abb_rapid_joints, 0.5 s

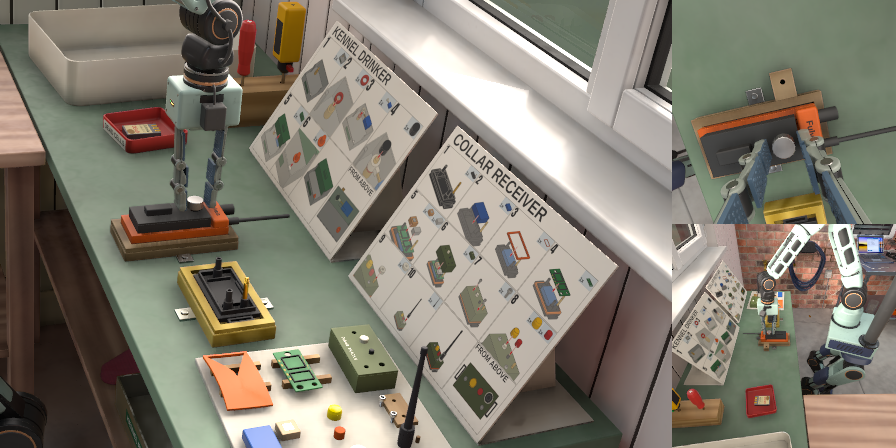R joints 4 24 30 121 -18 40 -74, 408 148 901, 0 0 -100, 93 38 0, 34. Torso joints 339. Base. Camera 415 -1330 1697, 12 87 -49, 99 -7 13
MoveAbsJ [4.1,24.2,29.6,120.5,-18.5,39.7,-74.4], vmax, fine, tool0;
g_MoveTo 33.9;
Set_torso [339.5];
Set_base [0.0,0.0,0.0];

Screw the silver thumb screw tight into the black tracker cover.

MoveAbsJ [16.9,28.8,45.3,120.8,-30.2,42.2,-126.0], vmax, fine, tool0;
Set_torso [340.8];
Set_base [-0.1,0.0,0.0];
